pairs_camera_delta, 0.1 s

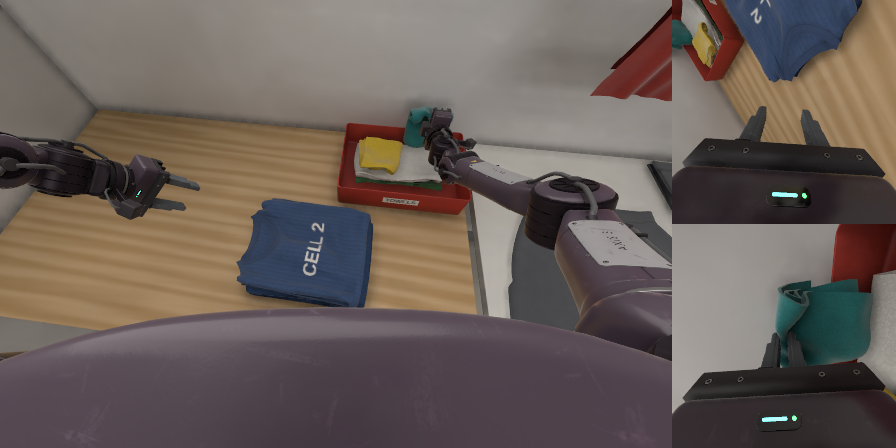R 304 -343 832, 12 -74 66, -3 66 75, 9. L -337 -63 595, 41 9 91, -65 73 22, 50. Base. Head 0 62. Camera 747, 0 -47 -88

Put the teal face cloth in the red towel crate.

R: position x=+0 y=+7 z=+1 rotation rx=-1.3 ry=+0.1 rz=+0.0 grip=-3 | L: position x=+0 y=+0 z=+0 | base forward=+0 left=+0 turn_left=+0.0
